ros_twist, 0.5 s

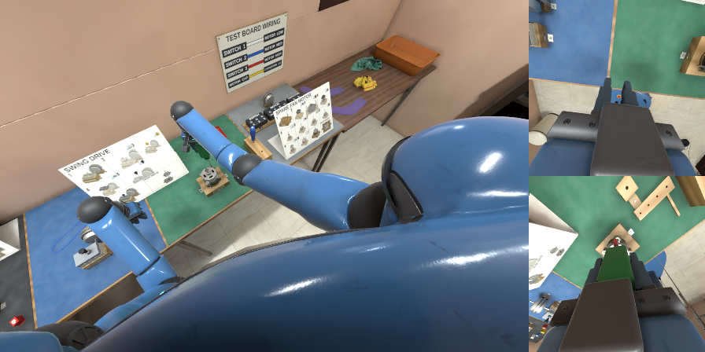R 661 40 1096, 7 -2 -100, -33 -94 0, 46. L 461 355 1048, 20 5 -98, 21 -98 0, 22. Base. Camera 91 -25 1740, 45 -19 -87, -39 -92 0

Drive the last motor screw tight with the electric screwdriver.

right_twist: {linear: {x: 0.001, y: 0.000, z: -0.015}, angular: {x: 0.00, y: 0.00, z: 0.00}}
right_gripper: {position: 0.036}
left_twist: {linear: {x: 0.000, y: 0.000, z: 0.000}, angular: {x: 0.00, y: 0.00, z: 0.00}}
left_gripper: {position: 0.022}
cmd_vel: {linear: {x: 0.000, y: 0.000}, angular: {z: 0.000}}
